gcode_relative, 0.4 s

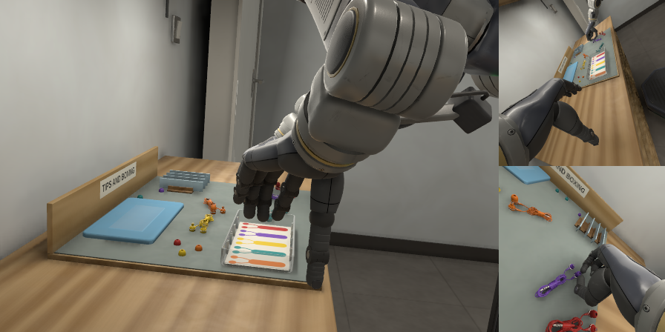R 447 -277 19, 4 1 -100, 100 3 4, 1, tips 18 34 106, 19 55 107, 7 45 63, -10 43 56, -22 42 51. L 349 393 146, 8 -18 -98, -40 89 -20, 96, tips 15 12 123, 21 -106 124, 4 -106 125, -13 -107 122, -28 -104 102. Base. Camera 352 852 313, 10 -97 -21, -99 -11 8

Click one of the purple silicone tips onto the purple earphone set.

T1 G91 G1 X0.4 Y-0.1 Z13.4 A-0.3 B0.2 C0.1 S4.4
T1 M100 (thumb) -2.9 -22.6 12.0
T1 M100 (index) -3.9 19.0 9.9
T2 G91 G1 X0.6 Y0.1 Z-0.3
